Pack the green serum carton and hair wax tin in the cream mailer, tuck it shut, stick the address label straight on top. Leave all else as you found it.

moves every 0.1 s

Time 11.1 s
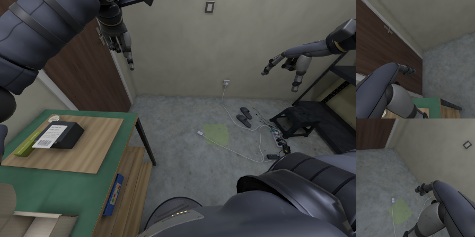C550 R591558344500600500463500593096t515488623i524605624m506606625r490540566l479539560e630567276 L456548362500600500537500407096t515512623i523394624m506394625r490460566l479460559e413533286

R498500501 B500500569
B500500573
B500500577
L499500499 B500500579
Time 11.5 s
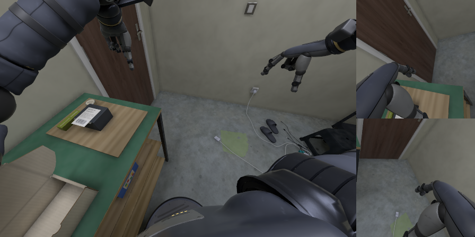C550 R591558344500600500463500593096t515488623i524605624m506606625r490540566l479539560e632566272 L456548362500600500537500407096t515512623i523394624m506394625r490460566l479460559e415533289

L499500499 B500500582
B500500583
B500500585
B500500586
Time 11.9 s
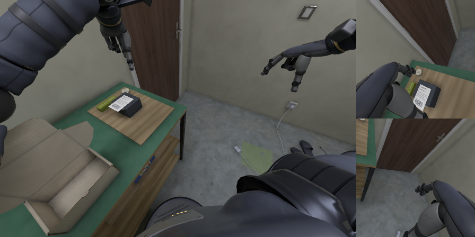C550 R591558344500600500463500593096t515488623i524605624m506606625r490540566l479539560e632566272 L456548362500600500537500407096t515512623i523394624m506394625r490460566l479460559e415533289

B500500586
B500500585
B500500583
B500500582
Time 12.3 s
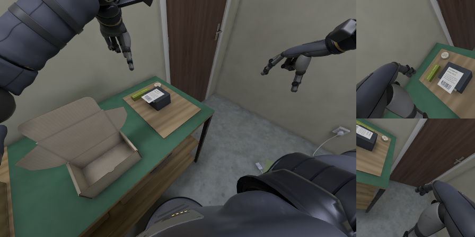C550 R591558344500600500463500593096t515488623i524605624m506606625r490540566l479539560e632566272 L456548362500600500537500407096t515512623i523394624m506394625r490460566l479460559e415533289

B500500579
B500500576
B500500572
B500500568
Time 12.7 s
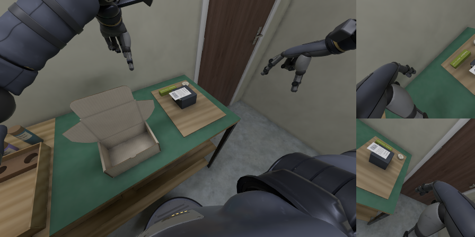C550 R591558344500600500463500593096t515488623i524605624m506606625r490540566l479539560e632566273 L456548362500600500537500407096t515512623i523394624m506394625r490460566l479460559e415533288

B500500563
B500500558
L501499500 B500500552
R501499499 B500500546
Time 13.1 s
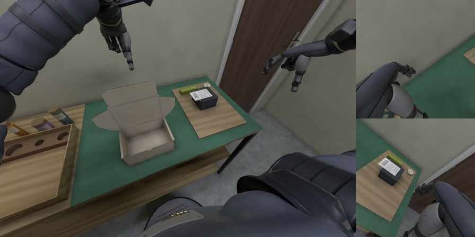C550 R591558344500600500463500593096t515488623i524605624m506606625r490540566l479539560e631566274 L456548362500600500537500407096t515512623i523394624m506394625r490460566l479460559e414533288

B500500539
R501500499 B500500533
L501500500 B500500526
B500500519
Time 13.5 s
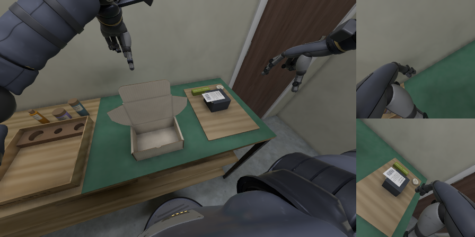C550 R591558344500600500463500593096t515488623i524605624m506606625r490540566l479539560e631567275 L456548362500600500537500407096t515512623i523394624m506394625r490460566l479460559e414533287

B500500512
R502500499 L501500500
hold
hold
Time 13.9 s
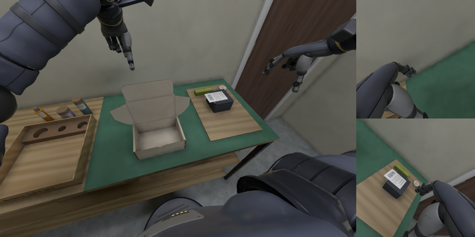C550 R592558344500600500463500593096t515488623i524605624m506606625r490540566l479539560e630567276 L456548362500600500537500407096t515512623i523394624m506394625r490460566l479460559e413533286

hold
R499500500
hold
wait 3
R498501501
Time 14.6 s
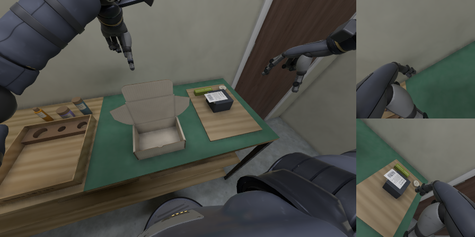C550 R591558344500600500463500593096t515488623i524605624m506606625r490540566l479539560e630567276 L456548362500600500537500407096t515512623i523394624m506394625r490460566l479460559e413533286

R494503502500499500500
R489505504500497500500e498502505
R485507505500496501500e497504507
R481509506500496501500e497504508
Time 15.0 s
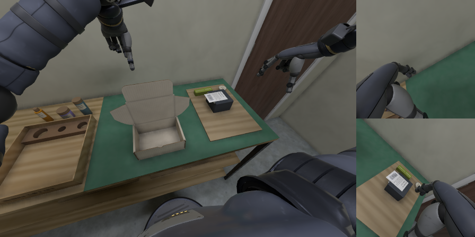C550 R587560346500600500460500592096t515488623i524605624m506606625r490540566l479539560e629568278 L456548362500600500537500407096t515512623i523394624m506394625r490460566l479460559e413533286

R477511506500496500500e496503510
R474511507500495500500e496503511
R472512506500493501500e496502510
R470513505500493501500e496503510
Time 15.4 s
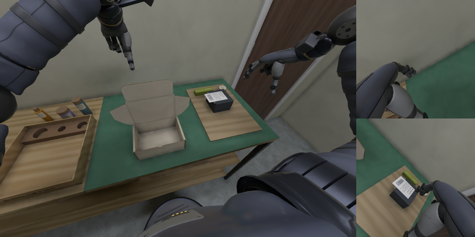C550 R577565348500600499453500588096t515488623i524605624m506606625r490540566l479539560e628568282 L456548362500600500537500407096t515512623i523394624m506394625r490460566l479460559e413533286

R468512503501493501500e495502511
R468512502501493500500e495502512
R469512501500493500500e495501512
R471511499500493500500e495500511
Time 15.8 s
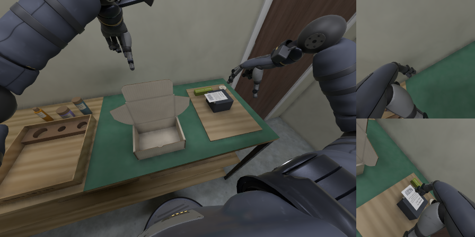C550 R563570349500600500444500583096t515488623i524605624m506606625r490540566l479539560e626568287 L456548362500600500537500407096t515512623i523394624m506394625r490460566l479460559e413533286

R474510498500494500500e496500509
R476510497500494500500e496501509
R479508497500495500500e497501508
R483507497500496501500e497500506
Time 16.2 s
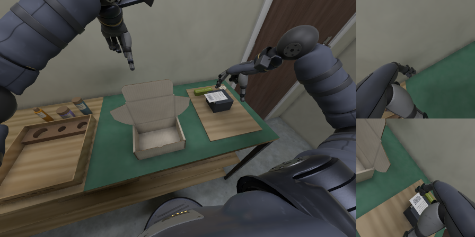C550 R553574348500600500437500577096t515488623i524605624m506606625r490540566l479539560e624568291 L456548362500600500537500407096t515512623i523394624m506394625r490460566l479460559e413533286

R487505497500497501500e498500504
R491503498500497500500e499501503
R496502499e499501502
Re500501500
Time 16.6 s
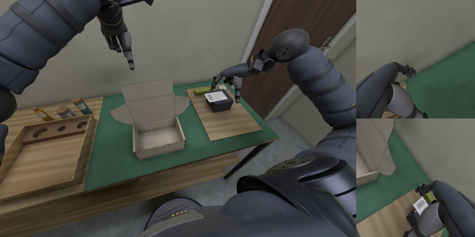C550 R549576348500600500434500575096t515488623i524605624m506606625r490540566l479539560e623567293 L456548362500600500537500407096t515512623i523394624m506394625r490460566l479460559e413533286

hold
hold
R499500501t500501500i500499500m500499500 L499500499
R498501506499502498500t500505501i500492501m500495500e500488504 L495502493500501500500e490498495
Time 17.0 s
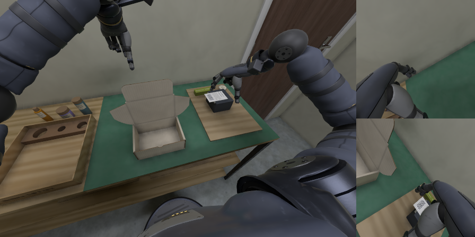C550 R548576348501600499434501575096t515488623i524604625m506606625r490540566l479539560e623567293 L456548362500600500536500407096t515512623i523394624m506394625r490460566l479460559e413533286

R498502513497504496500i500492501e496487512 L489503487e481496490
R498503520495506495500t500507501m500495500e484503526 L483505481500502500500e474499486
R496505526494507493500m500495500e470520539 L479507475500503500500e469505483
R495507531492508491500t500504501i500498500m500498500 L476509471499504500500e465511479
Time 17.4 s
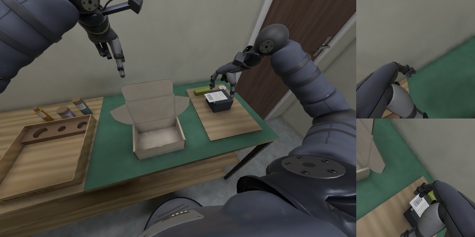C550 R548578357509599491441513580087t515496624i524597625m506599625r490540566l479539560e617568303 L449551353500600501533501406096t515512623i523394624m506394625r490460566l479460559e403533281

R494508536491510489500t500511502i500494501m500495501r500500498l500500498 L471510467499504500500e463512475
R493508538490511487500t500501500i500501500m500498500r500500499l500500499e461497539 L468511462499505500500
R493509537490511487500t500498499i500502500r500501500e466486533 L467510459500505500500
R495510537491511488500r500500501l500500501e467482529 L467510459500505499500
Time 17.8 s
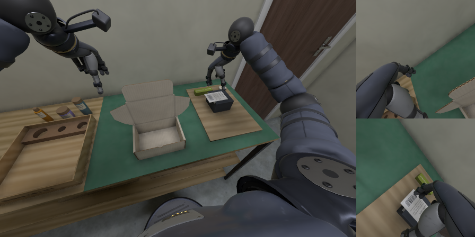C550 R546582372523594473459534584083t515498625i524596626m506596625r490540566l479539559e601568319 L435555336500600501527501404096t515512623i523394624m506394625r490460566l479460559e386539268

R495512538494511490500e471483523 L467510460499505499500
R495514540498510493500e474487518 L468511460499505500500
R495519543506509499500 L468511460499505500500
R494524544513507505500 L467511460499505500500
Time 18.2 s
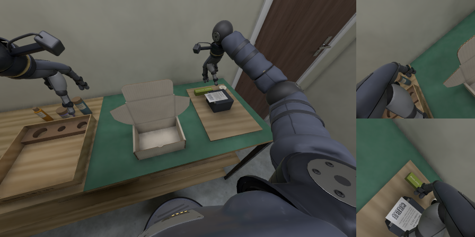C550 R544588390525592471473536590085t515497624i524597626m506597625r490540566l479539560e589563327 L421560319500600500519500402096t515512623i523394624m506394625r490460566l479460559e373545248

R495527543516506508500 L467511460499504500500
R497528542517505509500 L468510460500504500500
R502529542516502512500 L468510460500505500500
R506530541514500513500 L468511460499505500500
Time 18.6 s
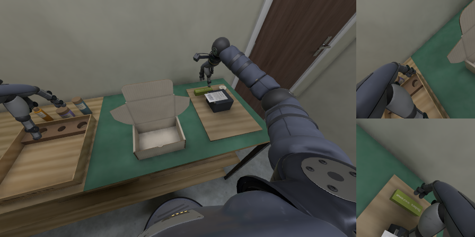C550 R542600409510599490475512596085t515497624i524597626m506597625r490540566l479539560e588569327 L407565302500600501513501401096t515512623i523394624m506394625r490460566l479460559e365551223

R509529534511499511500 L468511460499505500500
R507528525508499509500 L468510461500505500500
R504525515505500505500 L469510462500504500500
R502522507 L471509465500504500500
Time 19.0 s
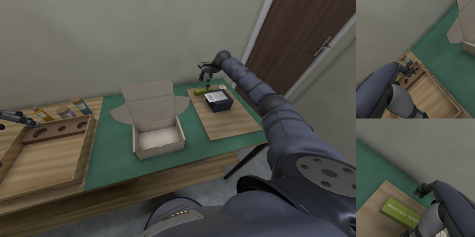C550 R544611418500600499473501596085t515497624i524597626m506597625r490540566l479539560e587575326 L394569285500600500506500400096t515512623i523394624m506394625r490460566l479460559e367551194

R501514502 L477507472500503500500
L484505481499502500500
L492503491
hold
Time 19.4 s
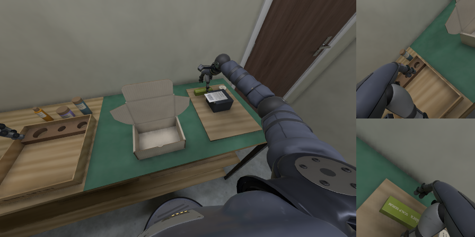C550 R544613419500600500473500596085t515497624i524597626m506597625r490540566l479539560e587577325 L388571278500600500503500400096t515512623i523394624m506394625r490460566l479460559e371548180

L499500500500500500500
L500500500
hold
hold
hold
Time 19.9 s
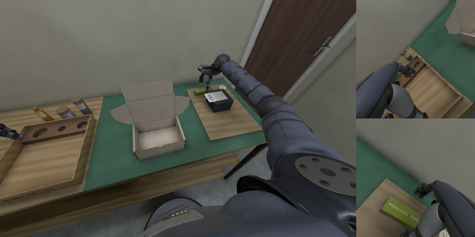C550 R544613419500600500473500596085t515497624i524597626m506597625r490540566l479539560e587577325 L388571278500600500503500400096t515512623i523394624m506394625r490460566l479460559e372548180

R501509500t500509500i500493500m500492500
R501518500t500513500i500489500m500488500
R500522500t500512500i500489500m500488500
R500520501t500512500i500490500m500488500
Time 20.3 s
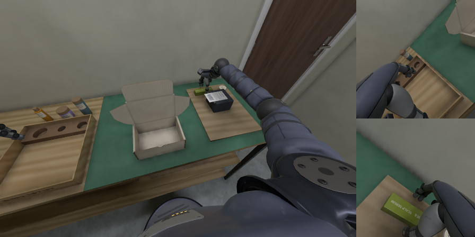C550 R544619419500600500473500596063t515508624i524587626m506586625r490540566l479539560e587579324 L388571278500600500503500400096t515512623i523394624m506394625r490460566l479460559e371548180

R500515500t500511500i500489500m500488500
R500508500t500511500i500489500m500488500
Rt500509500i500488500m500488500
Rt500509500i500494500m500495500
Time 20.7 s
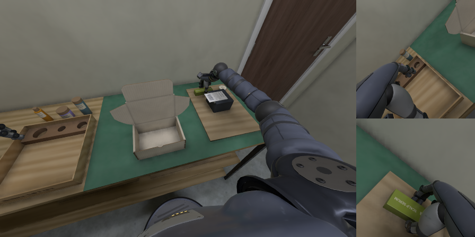C550 R544624419500600500473500596037t515520624i524573626m506571626r490540566l479539560e586580324 L388571278500600500503500400096t515512623i523394624m506394625r490460566l479460559e371548180

R499500500t500497500i500493500
Rt500502499i500498499m500498499
Rt501507498i500496499m500494498r500500498l500500498
Rt501515497i499495498m500493498r500500497l501500497
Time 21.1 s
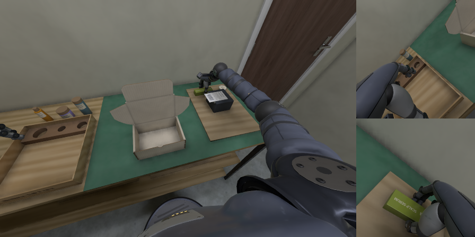C550 R544624419500600500473500596035t515520624i524570625m506570625r490540566l479539559e586580324 L388571278500600500503500400096t515512623i523394624m506394625r490460566l479460559e371548180

Rr500500497
Rt501515498i499493499m500492498r500500497l501501497
Rr500500497
Rr500500497l500500498
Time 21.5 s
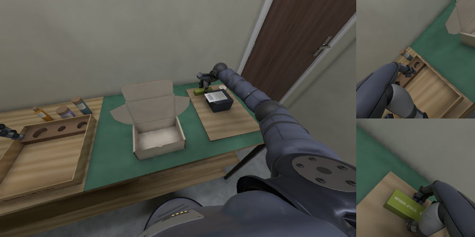C550 R544624419500600500473500596033t515521624i524569626m506569626r490540561l479540555e586580324 L388571278500600500503500400096t515512623i523394624m506394625r490460566l479460559e371548180

Rt501514497r500500497l500500498
hold
R501499500r500501497l500501498
R500494500
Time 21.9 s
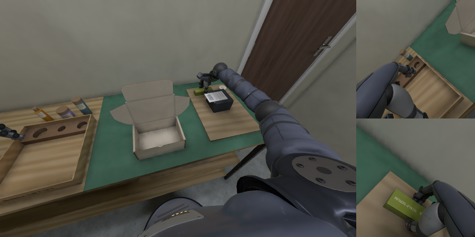C550 R544624419500600500473500596033t515521624i524569626m506569626r490540558l479540553e586580324 L388571278500600500503500400096t515512623i523394624m506394625r490460566l479460559e371548180

R500487499
R499476497r500501499l500501498
R498467492
R495462483500498500500
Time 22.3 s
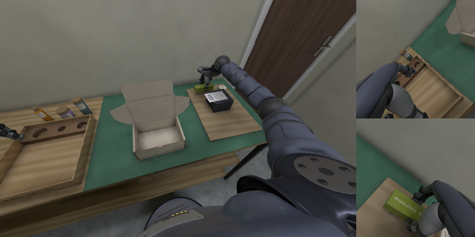C550 R543613416500600500473500596033t515521624i524569626m506569626r490541557l478541551e588578324 L388571278500600500503500400096t515512623i523394624m506394625r490460566l479460559e372548180

R492463473500495500500t500514497r499501499
R489463466500494500500
R488463464500494500500
R488463463500494501500
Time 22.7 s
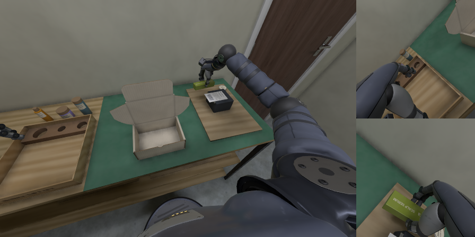C550 R539597402500600501465499594033t515521624i524569626m506569626r490542556l478542551e596574321 L388571278500600500503500400096t515512623i523394624m506394625r490460566l479460559e371548180

R488463462499494500500
R488465460499495500500
R488467458499495500500
R488471456499498500500e509488496
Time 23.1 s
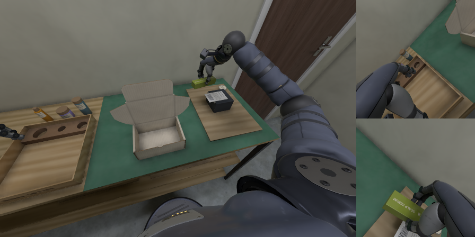C550 R534583385500600501459499591033t515521624i524569626m506569626r490542556l478542551e601570318 L388571278500600500503500400096t515512623i523394624m506394625r490460566l479460559e371548180

R487473455499502500500e508488497
R487476454499506501500
R487480452499509500500
R487483451499511500500
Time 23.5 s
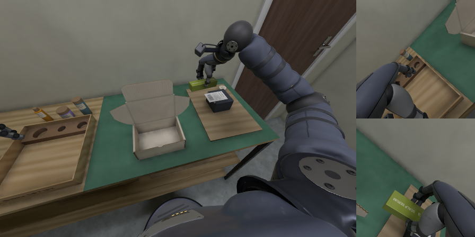C550 R529573365500600501468499595033t515521624i524569626m506569626r490542556l478542551e603565318 L388571278500600500503500400096t515512623i523394624m506394625r490460566l479460559e371548180

R486486450499511500500e492488508
R483491450499512500500e492480510
R479496451500513500500e486475514
R474504456499514500500e475477520
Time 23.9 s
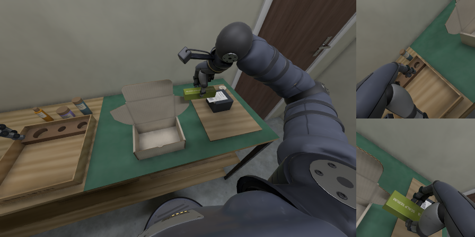C550 R521571344500600501486499599033t515521624i524569626m506569626r490542556l478542551e599559322 L388571278500600500503500400096t515512623i523394624m506394625r490460566l479460559e371548180

R470511462499516500500e464475523 Le500501500
R466518470499517500500e458467522
R464523477499518500500e454463520
R464529483499519500500e448471518
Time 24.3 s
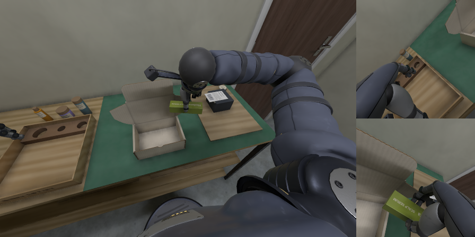C550 R507579332500600501512499599033t515521624i524569626m506569626r490542556l478542551e582545331 L388571278500600500503500400096t515512623i523394624m506394625r490460566l479460559e371549180

R462532488500519500500e443480516
R461535491500518500500e440485511
R462534492499517501500e442485505
R468529493499516501500e449485500
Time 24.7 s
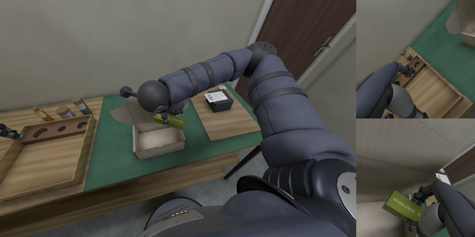C550 R491594328500600500537500593033t515521624i524569626m506569626r490542556l478542551e557538336 L388571278500600500503500400096t515512623i523394624m506394625r490460566l479460559e372548180

R475523495500515501500e457486497
R483519496500510501500e469489496
R488517497500505501500e478492496
R494510499e490496498
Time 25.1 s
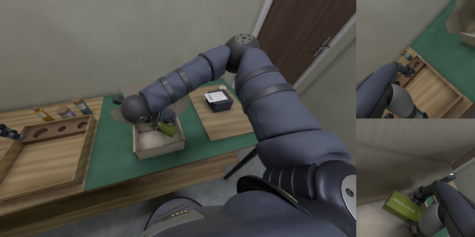C550 R484602327500600500549500587033t515521624i524569626m506569626r490542556l478542551e542533335 L388571278500600500503500400096t515512623i523394624m506394625r490460566l479460559e372548180

hold
R501499500500500500500t502514497r500501499
hold
R500502500
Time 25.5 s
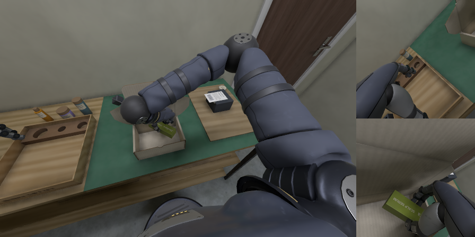C550 R484602327500600500549500587033t516521624i524569626m506569626r490543556l478542551e542533334 L388571278500600500503500400096t515512623i523394624m506394625r490460566l479460559e372548180

R500511500e496498499
R501521500e493497498
R501529500e492506500
R501534500e492515502
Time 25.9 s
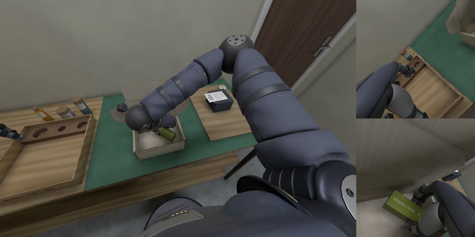C550 R484612327500600500549500587033t516521624i524569626m506569626r490543556l478542550e539533334 L388571278500600500503500400096t515512623i523394624m506394625r490460566l479460559e372548180

R502533500
R502529500
R501523500
R500516499
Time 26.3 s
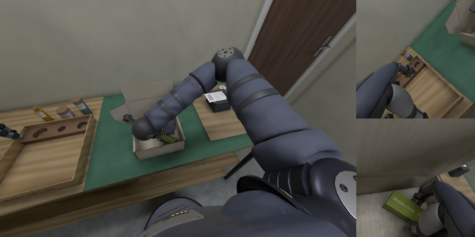C550 R484624327500600500549500587033t516521624i524569626m506569625r490543556l478542550e537541335 L388571278500600500503500400096t515512623i523394624m506394625r490460566l479460559e372548180

R500508499
hold
hold
hold
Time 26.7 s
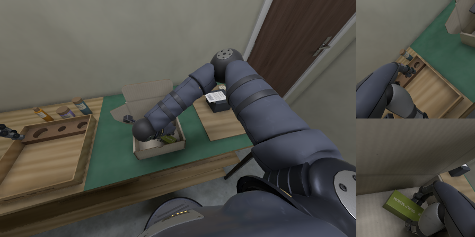C550 R484624327499600501549499587032t516521624i523569626m506569625r490543556l478542550e536542335 L388571279500600500503500400096t515512623i523394624m506394625r490460566l479460559e371548180

Rt500507499i500497499m500496499
R500502500t500501500i500500501m500500501
R500499500t500499500i500502500m500502500
R500493500t500497500i500503500m500503500
R500480499t500496500i500504499m500503499
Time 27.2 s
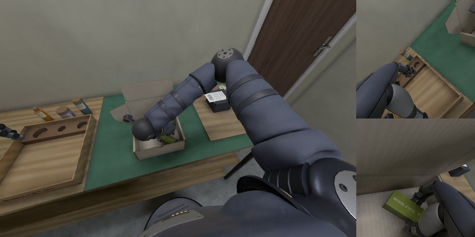C550 R484623327500600500549500587037t515519624i524571626m506571626r490543556l478542550e537541335 L388571278500600500503500400096t515512623i523394624m506394625r490460566l479460559e372548180

R501468499t500492500i500509500m500509500r500499502l500499501
R501462500t500486500i500516500m500516500r500498506l501498505e509475497
R503461500t500479500i500521500m500522500r500499504l500499504e509472495
R514466498501501498500t500476499i500521500m500525500r500497504l501498504e512466493
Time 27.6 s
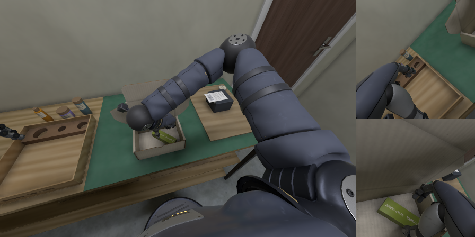C550 R485608327499600501549500587067t515505625i524588626m506587626r490541560l478540554e540532334 L388571278500600500503500400096t515512623i523394624m506394625r490460566l479460559e372548180

R528474496502503497500t500484499m500518500r500499505l500499504e518468492
R541483497503505496500i500508499e524471492
R549490500503505495500i500504499l500501503e530474492
R550489510501503496500r500500502l501500502e542480491
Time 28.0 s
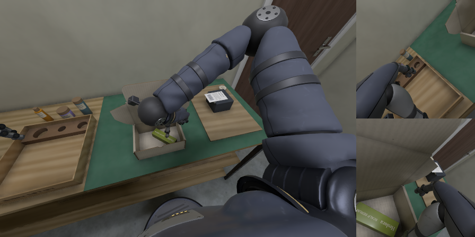C550 R501600326505600504553494584096t515489623i524603625m507605626r490540565l478539558e550519330 L388571279500600500503500400096t515512623i523394624m506394625r490460566l479460559e372548180

R546486521r500500501
R541483530497499501500
R538482535495496502500
R535481539495495503500
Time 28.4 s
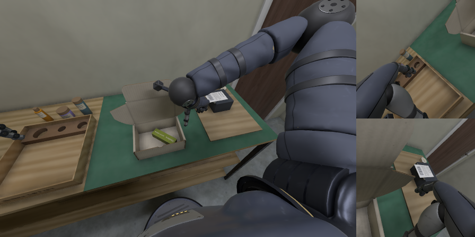C550 R519593337504600500552498585096t515489623i524604625m506605626r490540566l479539560e578517325 L388571278500600500503500400096t515512623i523394624m506394625r490460566l479460559e372548180

R532482541496495503500
R530484543496495503500
R530488544496495503500
R531492545496496503500
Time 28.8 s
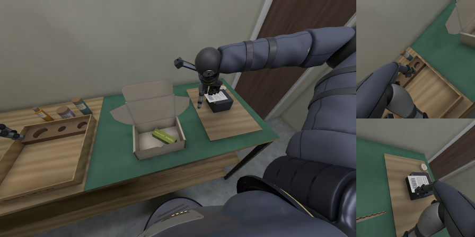C550 R532586355499600493545506589096t515489623i524604625m506605626r490540566l479539560e599524317 L388571278500600500503500400096t515512623i523394624m506394625r490460566l479460559e372548180

R531497545497497502500
R530502544
R529505544502501500500e507507497
R529509543503502499500e503510501
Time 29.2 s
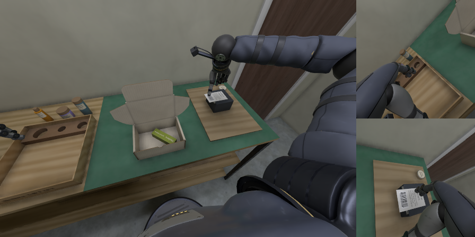C550 R545587374497600491544510590096t515489623i524604625m506605626r490540566l479539560e604529314 L388571278500600500503500400096t515512623i523394624m506394625r490460566l479460559e371548180

R529512543503502499500e502514503
R528516543503502499500
R527517543503502499500
R526517542503501499500
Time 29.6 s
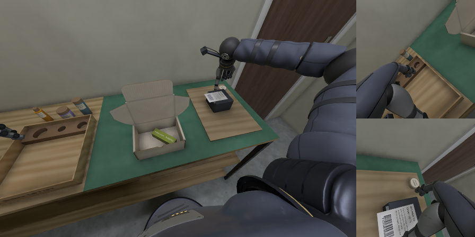C550 R559594395498600494546506588096t515489623i524604625m506605626r490540566l479539560e603535317 L388571278500600500503500400096t515512623i523394624m506394625r490460566l479460559e371548180

R526517542503501499500
R527518542503502499500
R526518543503502500500e483507514
R526518542503502500500
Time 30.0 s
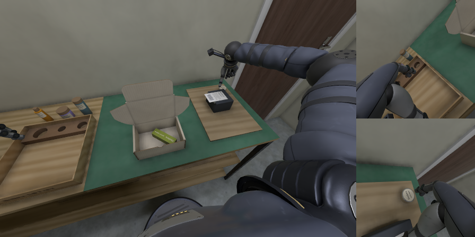C550 R570600411499600497548503587096t515489623i524604625m506605626r490540566l479539560e599538321 L388571278500600500503500400096t515512623i523394624m506394625r490460566l479460559e372548180

R524518540503501499500
R519520533503501499500
R513522526
R507523516
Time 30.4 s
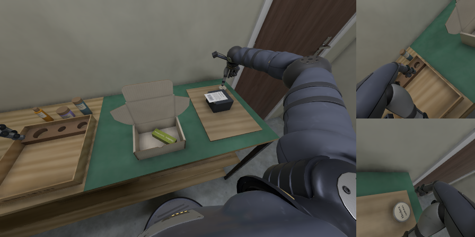C550 R580608426500600500550500587096t515489623i524604625m506605626r490540566l479539560e589544328 L388571278500600500503500400096t515512623i523394624m506394625r490460566l479460559e372548180

R502521507
R499513502
hold
hold
